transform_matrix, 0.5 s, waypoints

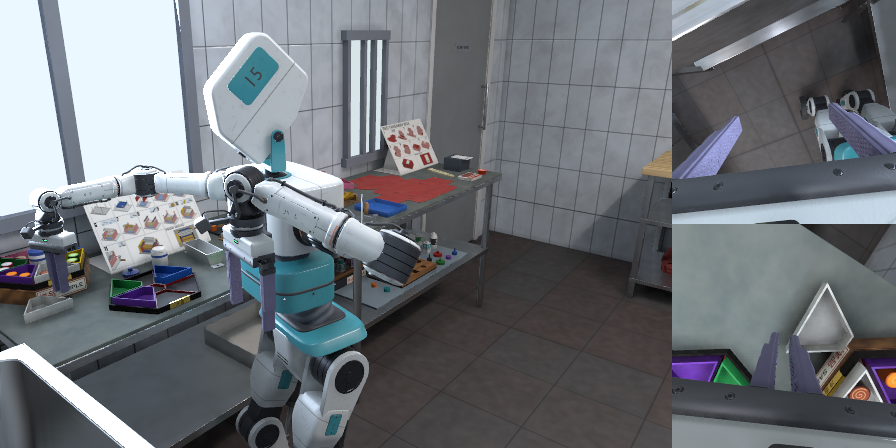R 546 -403 946, 0 0 -100, 56 -83 0, 16. L 300 320 1106, 0 0 -100, 0 -100 0, 128. Base. Camera 735 1232 1626, -54 -77 -32, -82 58 0
right matrix: 0.828 0.561 -0.003 0.546 0.561 -0.828 0.002 -0.403 -0.001 -0.004 -1.000 0.946; gripper: 0.016
left matrix: 1.000 0.000 0.001 0.300 0.000 -1.000 0.001 0.320 0.001 -0.001 -1.000 1.106; gripper: 0.128
base: 0.000 0.000 0.000

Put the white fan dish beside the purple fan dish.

right matrix: 0.962 0.274 0.000 0.584 0.274 -0.962 -0.006 -0.416 -0.002 0.005 -1.000 0.930
